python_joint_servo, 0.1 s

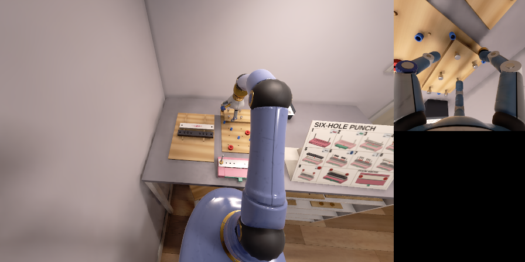R joints 0 44 -2 79 5 44 -12, 669 1 72, 23 4 -97, 97 12 23, 82, tips 0 -49 147, 44 25 147, -41 24 146. Torso joints 595. Base. Head 5 52. Camera 15 157 703, 62 5 -78, 8 -100 0
arm.servo_j([-0.006, 0.769, -0.036, 1.375, 0.096, 0.771, -0.207])
arm.gripper.move(0.082)
arm.move_thumb(0.000, -0.049, 0.147)
arm.move_index(0.044, 0.025, 0.147)
arm.move_middle(-0.041, 0.024, 0.146)
torso.move(0.595)
base.move(0.000, 0.000, 0.000)
head.move(0.079, 0.902)

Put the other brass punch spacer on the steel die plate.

arm.servo_j([-0.002, 0.775, -0.018, 1.373, 0.098, 0.722, -0.237])
arm.gripper.move(0.086)
arm.move_thumb(0.000, -0.050, 0.146)
arm.move_index(0.046, 0.027, 0.147)
arm.move_middle(-0.043, 0.025, 0.146)
head.move(0.079, 0.900)
